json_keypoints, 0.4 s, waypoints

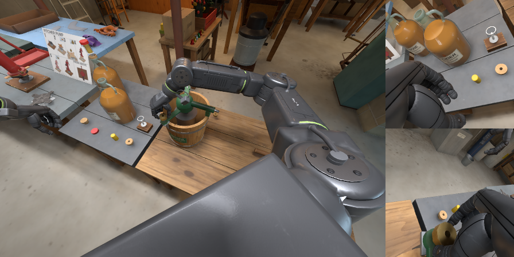R 472 -66 281, -1 0 -100, 25 97 0, 16, tips 12 18 105, 12 56 105, 6 38 52, -9 36 47, -18 35 43. L 561 299 313, -22 8 -97, -88 42 23, 23, tips 13 -21 105, 18 -56 106, 4 -57 106, -11 -57 103, -23 -59 92. Base. Camera 118 -31 691, 50 -25 -83, -44 -90 0
{"right": {"points": [472.8, -66.7, 401.1, 467.2, -83.8, 281.1, 476.2, -48.5, 281.2], "thumb": [12.4, 17.8, 104.5], "index": [12.4, 55.8, 105.3], "middle": [5.5, 37.9, 52.4], "ring": [-8.9, 35.9, 46.8], "little": [-18.5, 35.3, 42.9]}, "left": {"points": [587.4, 290.1, 429.8, 542.4, 308.1, 318.0, 579.9, 290.2, 308.2], "thumb": [12.6, -21.5, 104.7], "index": [17.6, -56.4, 105.7], "middle": [3.7, -57.0, 105.9], "ring": [-10.5, -57.4, 102.5], "little": [-23.4, -58.7, 91.6]}, "base": [0.0, 0.0, 0.000]}

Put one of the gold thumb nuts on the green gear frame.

{"right": {"points": [472.2, -66.6, 392.6, 468.7, -76.4, 272.6, 473.9, -55.8, 272.6], "thumb": [13.4, 31.2, 101.7], "index": [14.3, 43.6, 101.7], "middle": [5.5, 37.9, 52.3], "ring": [-9.1, 36.0, 46.5], "little": [-18.1, 35.3, 43.1]}, "left": {"points": [587.7, 290.2, 429.7, 542.6, 308.3, 317.9, 580.0, 290.4, 308.0], "middle": [3.2, -56.8, 105.8], "ring": [-10.6, -58.1, 102.7], "little": [-23.6, -58.5, 91.7]}}
